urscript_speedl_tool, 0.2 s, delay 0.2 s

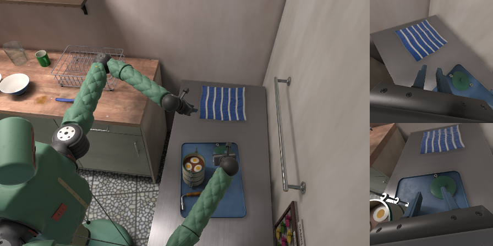R 169 1279 800, -8 66 75, 99 0 11, 48. L 31 1177 1031, 56 71 43, 60 0 -80, 24. Camera 1427, -1 78 62, 100 2 0

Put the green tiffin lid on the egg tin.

speedl(in_tool([-0.021, 0.044, 0.157, -0.24, -0.04, 0.22]), a=5) # right
rq_move(144) # right
speedl(in_tool([0.000, -0.002, 0.000, 0.00, 0.00, 0.00]), a=5) # left
rq_move(198) # left
